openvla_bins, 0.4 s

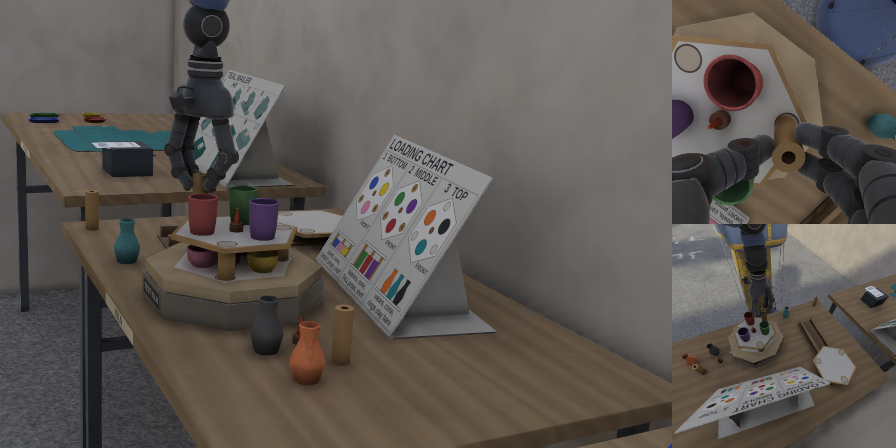R -235 -79 1472, -7 97 25, -85 -19 50, 17, tips 0 -19 176, 15 19 177, -15 20 178. Base. Camera 507, 7 -97 -25

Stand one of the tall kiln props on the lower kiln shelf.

128 128 128 128 130 129 32 128 118 131 128 135 130 128 137 130 128 128 128
